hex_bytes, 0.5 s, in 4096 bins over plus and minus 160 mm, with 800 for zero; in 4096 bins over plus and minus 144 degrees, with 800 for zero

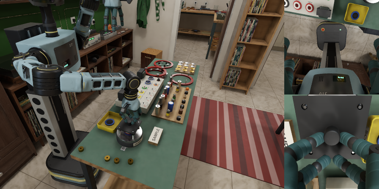R -39 561 613, 0 100 0, -94 0 35, 16, tips 19 -16 131, 19 17 131, -19 9 129, -19 -9 128. L -129 170 852, 0 100 0, -19 0 -98, 112, tips 19 66 131, 19 -66 131, -19 -66 131, -19 66 131. Base. Camera 680, 2 56 83, 100 -3 0

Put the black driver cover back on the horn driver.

8048058A2800800800FD38007F380380082080B80080F8078007F280E800800800800800800000800800800800800800800800800800800800800800800
